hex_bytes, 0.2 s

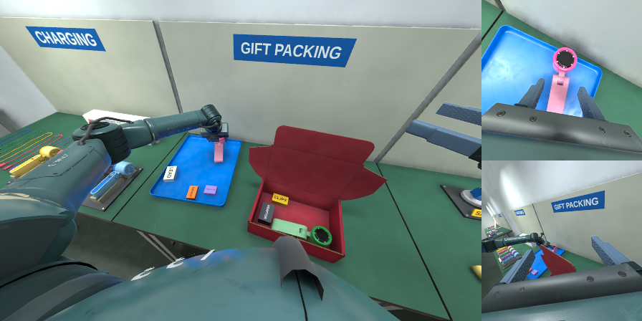R 328 141 242, -51 8 86, 86 1 51, 110. L -108 460 604, -2 86 51, 100 0 3, 65. Base. Camera 1353, 0 70 71, 100 0 0

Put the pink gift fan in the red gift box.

8008008008008008000007C38008B18008007E4707800800800
